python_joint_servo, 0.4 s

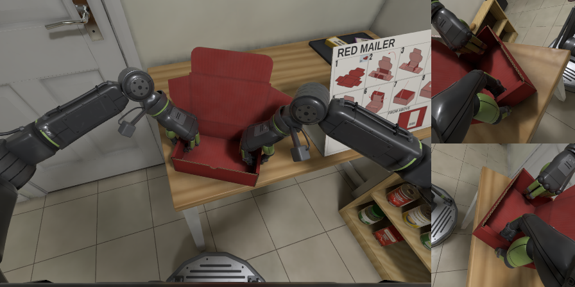R joints 53 43 -59 114 75 -78 -19, 394 -115 839, -2 -18 -98, 17 97 -19, 5, tips 16 36 123, 23 57 123, 7 56 123, -10 43 56, -22 42 51. L joints 60 36 -64 96 89 -76 -53, 445 94 834, 8 9 -99, 22 97 11, 7, tips 15 -33 124, 23 -55 124, 6 -55 124, -10 -43 53, -22 -42 51. Torso joints 374. Base. Head 0 54. Camera 94 0 1333, 59 0 -81, 0 -100 0
right.servo_j([0.918, 0.759, -1.038, 1.997, 1.302, -1.355, -0.332])
right.gripper.move(0.005)
right.move_thumb(0.016, 0.036, 0.123)
right.move_index(0.023, 0.057, 0.123)
right.move_middle(0.007, 0.056, 0.123)
right.move_ring(-0.010, 0.043, 0.056)
right.move_little(-0.022, 0.042, 0.051)
left.servo_j([1.040, 0.636, -1.122, 1.677, 1.547, -1.335, -0.925])
left.gripper.move(0.007)
left.move_thumb(0.015, -0.033, 0.124)
left.move_index(0.023, -0.055, 0.124)
left.move_middle(0.006, -0.055, 0.124)
left.move_ring(-0.010, -0.043, 0.053)
left.move_little(-0.022, -0.042, 0.051)
torso.move(0.374)
base.move(0.000, 0.000, 0.000)
head.move(0.000, 0.944)

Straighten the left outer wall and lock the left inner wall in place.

right.servo_j([0.914, 0.759, -1.042, 1.994, 1.297, -1.353, -0.332])
right.gripper.move(0.025)
right.move_thumb(0.015, 0.025, 0.124)
right.move_index(0.023, 0.067, 0.125)
right.move_middle(0.007, 0.066, 0.124)
right.move_ring(-0.010, 0.043, 0.059)
right.move_little(-0.022, 0.040, 0.054)
left.servo_j([1.034, 0.634, -1.122, 1.666, 1.556, -1.335, -0.930])
left.gripper.move(0.027)
left.move_thumb(0.015, -0.024, 0.124)
left.move_index(0.024, -0.066, 0.125)
left.move_middle(0.006, -0.067, 0.124)
left.move_ring(-0.010, -0.041, 0.058)
left.move_little(-0.022, -0.040, 0.054)
